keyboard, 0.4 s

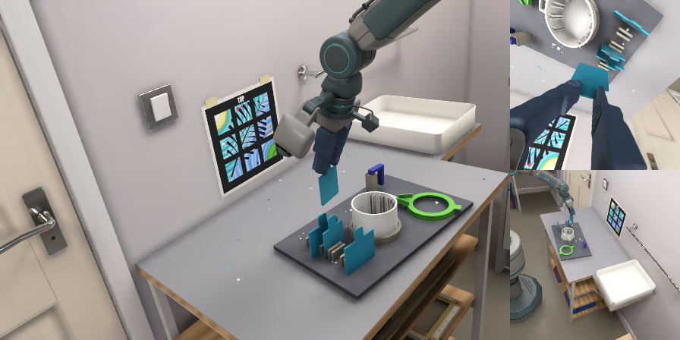R 72 410 815, -25 95 21, -66 -1 -75, 23. Camera 619, -7 44 90, 99 17 0

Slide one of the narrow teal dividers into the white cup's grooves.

> d83 f5 s8 e8 x23
